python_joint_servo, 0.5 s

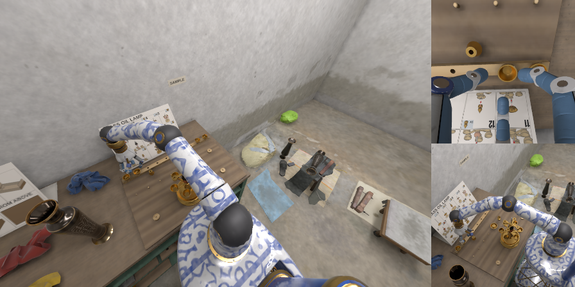R joints 1 71 48 55 -47 72 -19, 644 198 120, -2 0 -100, 53 85 -1, 46, tips 0 -31 147, 27 16 146, -27 15 147. Torso joints 583. Base. Camera 3 104 826, 53 -40 -75, -60 -80 0
arm.servo_j([0.017, 1.232, 0.840, 0.956, -0.826, 1.255, -0.332])
arm.gripper.move(0.046)
arm.move_thumb(0.000, -0.031, 0.147)
arm.move_index(0.027, 0.016, 0.146)
arm.move_middle(-0.027, 0.015, 0.147)
torso.move(0.583)
base.move(0.000, 0.000, 0.000)

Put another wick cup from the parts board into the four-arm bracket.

arm.servo_j([-0.045, 1.308, 0.825, 0.802, -0.835, 1.276, -0.379])
arm.gripper.move(0.047)
arm.move_index(0.027, 0.016, 0.147)
arm.move_middle(-0.027, 0.016, 0.147)
